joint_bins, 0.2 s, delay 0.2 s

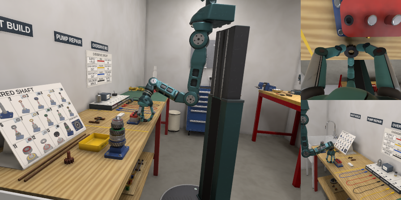R joints 29 -3 117 37 -95 120, 375 -88 33, 2 0 -100, -77 -64 -1, 33, tips 0 -23 151, 21 12 152, -23 13 152. Torso joints 748. Base. Camera 526 1030 381, -16 -97 -19, -99 16 4

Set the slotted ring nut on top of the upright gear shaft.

116 128 143 135 128 123 31 128 128 128 128 128 128 128 128 128 128 128 128 128
